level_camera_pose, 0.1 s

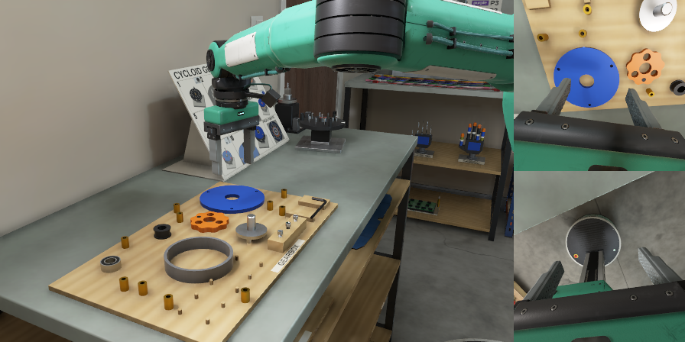R 498 25 1218, 0 100 -1, 62 1 78, 110. L -48 295 881, 1 100 0, -67 1 -74, 81. Base. Camera 403, 0 33 94, 100 0 0
R625506555500600499562501578110 L488574470501600500433501426081 B500500500

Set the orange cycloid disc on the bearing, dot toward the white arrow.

L485574464500600500444500417081
